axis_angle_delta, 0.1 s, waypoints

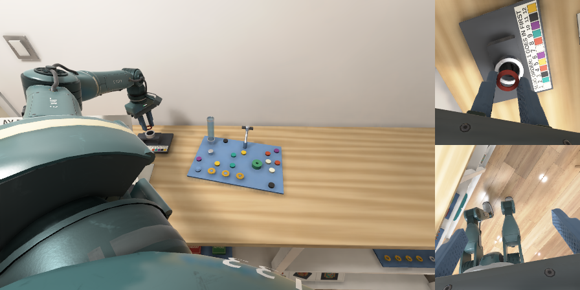R 372 -188 396, 0 0 -100, 0 -100 0, 110. L 309 723 100, 0 0 -100, -97 -26 0, 27. Base. Head 46 42. Camera 87 60 555, 52 54 -67, 72 -69 0

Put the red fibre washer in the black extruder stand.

right position: 0.0 0.0 -0.1
left position: -0.2 -0.1 -1.8; rotation: 0.17 0.88 -0.45 0.2; gripper: 1.8
base: 0.0 0.1 0.0
head: -0.8 0.1
